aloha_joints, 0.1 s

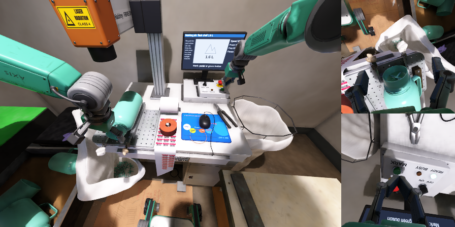R joints 119 -6 -6 59 10 -39 -3, 742 -268 288, 36 0 -93, 0 100 0, 0. L joints 127 40 48 136 98 76 -96, 340 269 277, 0 29 -96, 0 96 29, 116. Torso joints 233. Base. Head 5 45. Camera 125 -5 641, 70 7 -71, 9 -100 -1
[2.224, 0.691, 0.838, 2.369, 1.707, 1.327, -1.678, 1.00, 2.078, -0.109, -0.101, 1.033, 0.173, -0.679, -0.045, 0.00, 0.233, 0.000, 0.000, 0.000, 0.089, 0.784]

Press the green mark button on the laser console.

[2.225, 0.692, 0.838, 2.370, 1.707, 1.328, -1.677, 1.00, 2.016, -0.103, -0.109, 0.935, 0.167, -0.699, -0.037, 0.00, 0.233, 0.000, 0.000, 0.000, 0.088, 0.784]
